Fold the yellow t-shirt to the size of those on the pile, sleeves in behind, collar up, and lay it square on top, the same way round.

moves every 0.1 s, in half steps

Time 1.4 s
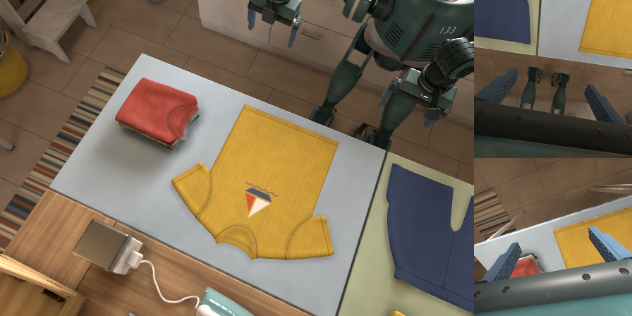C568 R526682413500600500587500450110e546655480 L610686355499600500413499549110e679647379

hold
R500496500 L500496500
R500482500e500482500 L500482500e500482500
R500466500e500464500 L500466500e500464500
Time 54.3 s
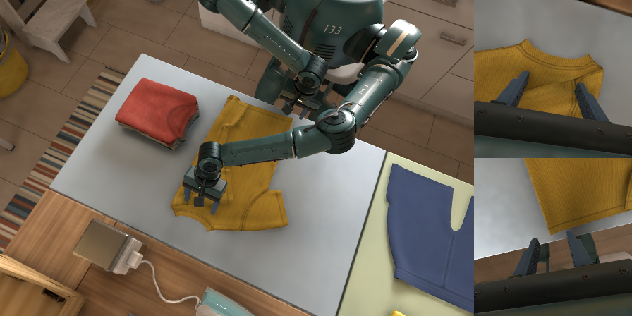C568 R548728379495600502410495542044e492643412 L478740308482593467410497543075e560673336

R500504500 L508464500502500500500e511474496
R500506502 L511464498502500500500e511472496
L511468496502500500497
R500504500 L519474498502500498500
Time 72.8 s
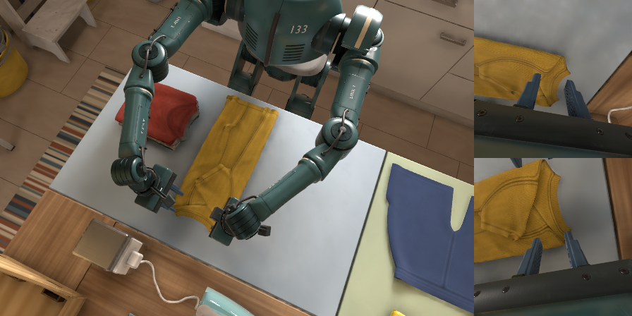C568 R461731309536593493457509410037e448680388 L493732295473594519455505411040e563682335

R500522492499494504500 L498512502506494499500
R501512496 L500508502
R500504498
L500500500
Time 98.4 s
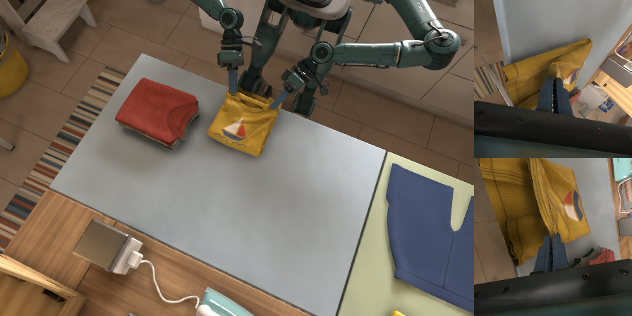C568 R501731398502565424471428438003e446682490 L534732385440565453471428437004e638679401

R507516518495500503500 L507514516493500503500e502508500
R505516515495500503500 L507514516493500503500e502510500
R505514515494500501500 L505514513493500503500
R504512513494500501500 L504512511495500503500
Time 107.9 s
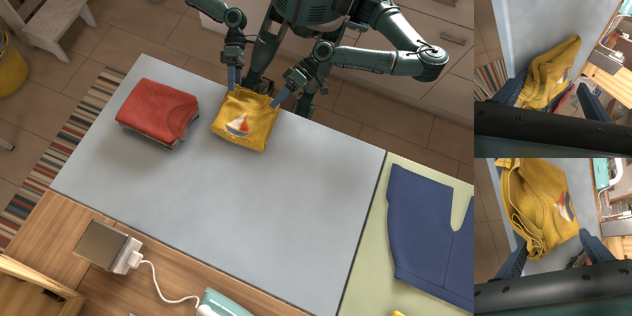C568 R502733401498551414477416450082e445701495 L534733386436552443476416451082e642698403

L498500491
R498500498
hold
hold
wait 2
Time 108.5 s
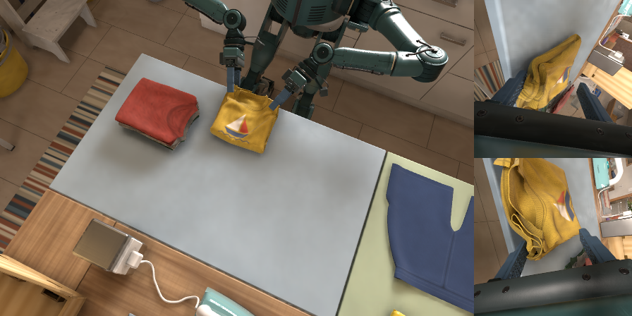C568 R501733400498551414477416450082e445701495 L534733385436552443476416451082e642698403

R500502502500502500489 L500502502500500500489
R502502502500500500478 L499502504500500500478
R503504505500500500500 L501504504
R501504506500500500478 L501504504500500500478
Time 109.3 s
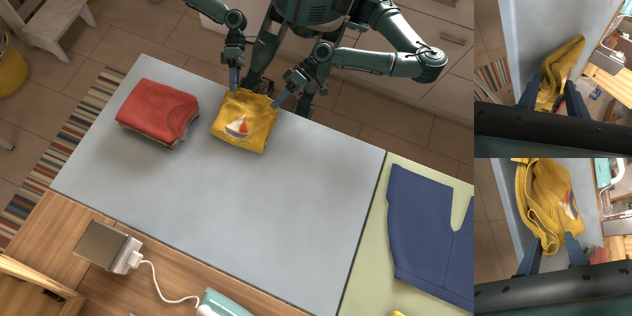C568 R502735402498551414477416451033e445702495 L535735387436551443477416451033e643699403

R503510505 L503510507
R503510505500500500490 L503510507500500500490e500498500
R503510507 L503508507
R503510507500500500491 L501508506500500500490
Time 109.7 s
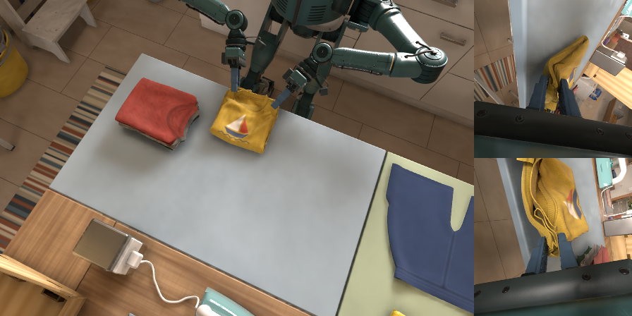C568 R503737403498551414477416451014e445703495 L535736388436551443477416451015e643699403

R501510504500500500491 L501512504500500500490
R501510504500500500495 L503510505500500500494
R501508504500500500495 L504506503500500500495
hold
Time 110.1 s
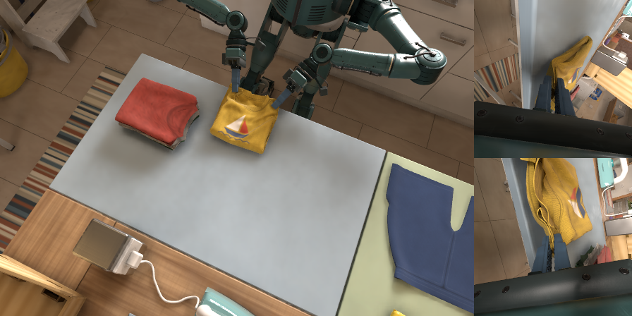C568 R503738404498551414477416451006e444704496 L535738389436551443477416451008e643700403

L500502500
hold
hold
R499494494502500500500 L497494495502500498500
R496486489502500498500 L494488489
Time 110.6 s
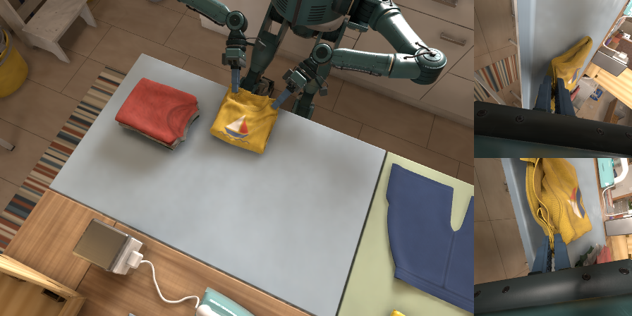C568 R503738403498552414477416450006e444704495 L535738388436552443476417450008e643700403

R495480485504500499500 L493480484504500499500
R491478482504500499500 L493478482504500499500
R492474480502500498500 L492474480
R490474480502500498500 L490474480502500498500
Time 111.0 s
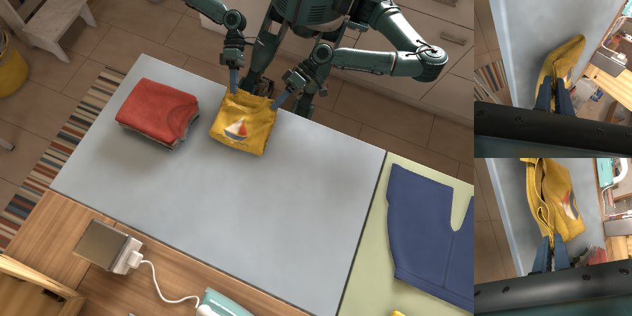C568 R501733399498554416476418448006e445701495 L533733384436554444476418449008e642697403

R490474478504500499500 L490472478504500499500
R490474478504500499500 L490474478504500499500
R490472478505500497500 L490474478505500497500
R489470475 L488470477505500497500
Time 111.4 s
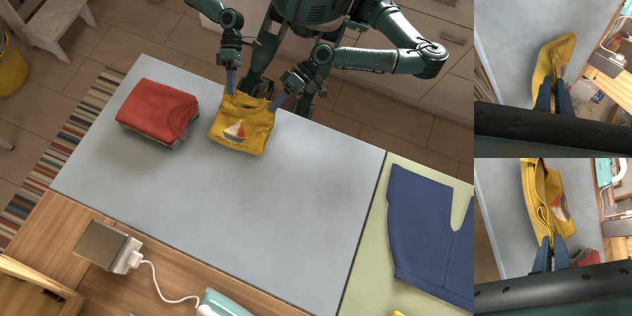C568 R499727395499556417475420446006e446698493 L531727380437556446474420446008e640694404

R487468473504500499500e510478492 L487468473504500499500e487476504
R487466471504500499500e513476488 L487466471504500499500
R487464471505500497500e513478488 L487464471505500497500
R486464471505500497500 L486464471505500497500
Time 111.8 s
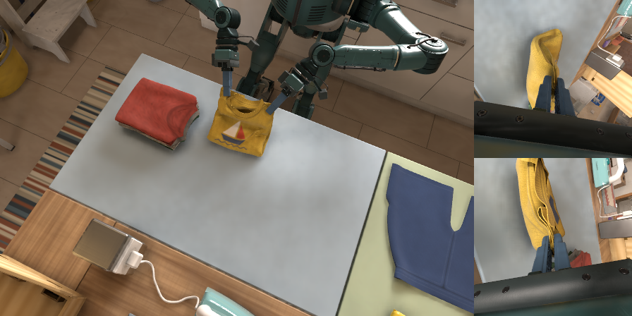C568 R496720389500559419474422443006e449694491 L528720374438559448473422444008e638690404

R486464471 L486466471504500499500
R487466471504500499500 L486466471504500499500
R489470473505500497500 L487470473504500499500
R491472476505500497500 L488472477504498499500
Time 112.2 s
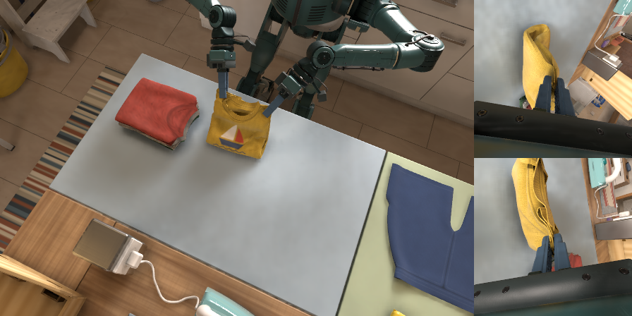C568 R493713383501561421472424441006e451691488 L526713368439561450472424441008e633687404

R491478482 L492478480505498497500
R495484487504500499500 L495484487505500497500
R495492493 L498492491
hold
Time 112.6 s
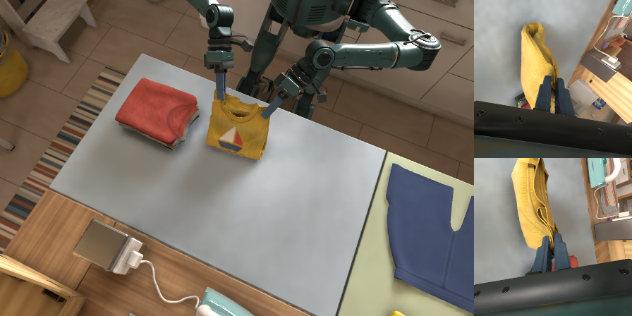C568 R492710380502563423472426439006e453690486 L525710365440563451471426439008e630686404

hold
L500500502
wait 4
R500498500
R500492500e500490500 L500494500e500492500
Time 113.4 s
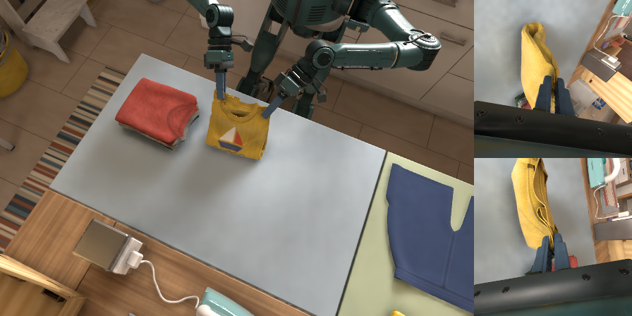C568 R492710380502563422472426439006e453690486 L524710365440563451471426439008e630686404

R500482500e500480500 L500482500e500480500
R500472500e500468500 L500470500e500468500
R500462500e500460500 L500460500e500460500
R500450500e502454500 L500452500e500454502
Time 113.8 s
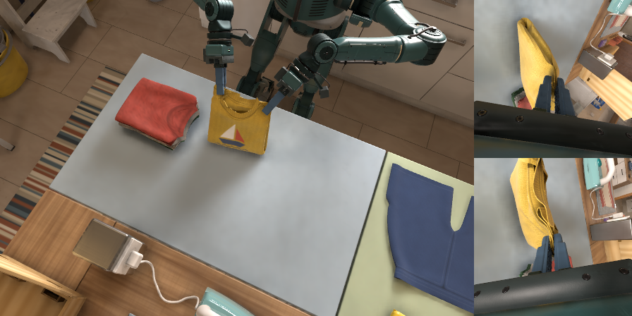C568 R492703380502563422472426439006e453684486 L524703365440563451471426439008e630680404

R500444500e502454498 L500446500e498454502
R500452500e502456500 L500452500e498456500
R500458500e500456500 L500456500e500456500
R500456500e500456500 L500456500e500456500
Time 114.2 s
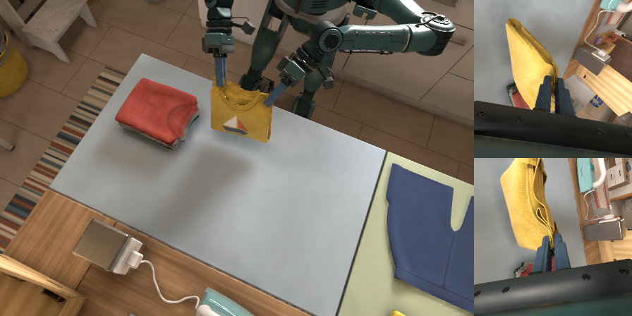C568 R492692380502563422472426439006e453674486 L524692365440563451471426439008e630671405

R500454500e500456500 L500452500e500456500
R502458500e500456500 L500458500e500456500
R502458500e500456500 L500460500e500456500
R500458500e500456500 L500458500e500456500
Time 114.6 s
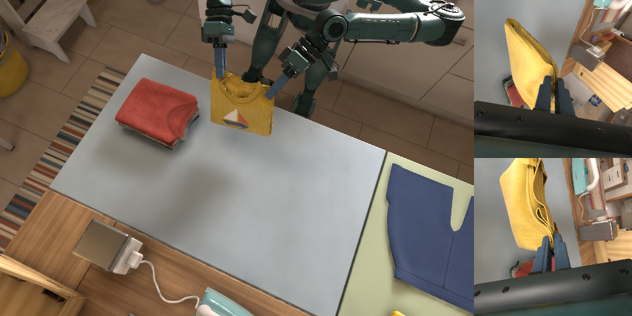C568 R492683380502563422472426439006e453665486 L524683365440563451471426439008e630661405

R500456500e500456500 L500456500e500456500
R500454500e500456500 L500454500e500456500
R500456500e500456500 L500456500e500456500
R500458500e500458500 L500458500e500458500
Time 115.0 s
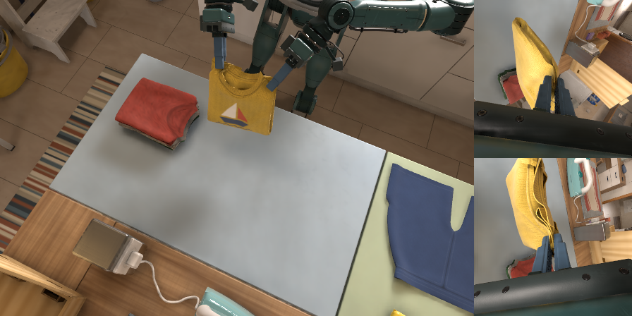C568 R492674380502563422472426439006e454655485 L524674365440563451471426439008e630652405

R500460500e500460500 L500460500e500458500
R500458500e500458500 L500458500e500458500
R500458502e500458500 L500458500e500458500
R500464502e498460502 L500464500e502460498
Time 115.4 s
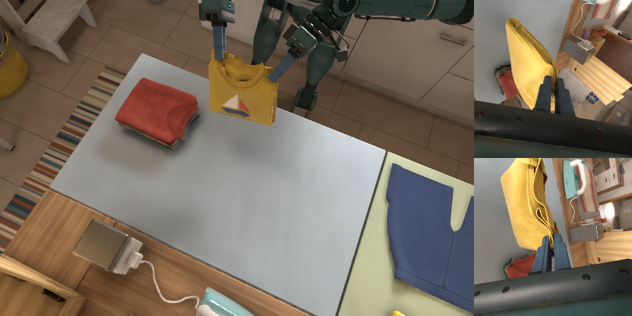C568 R492665380502563422472426439006e453646486 L524665365440563451471426439008e630643405

R500476500e498466502 L500474500e502466498
R500488500 L500488500
hold
hold
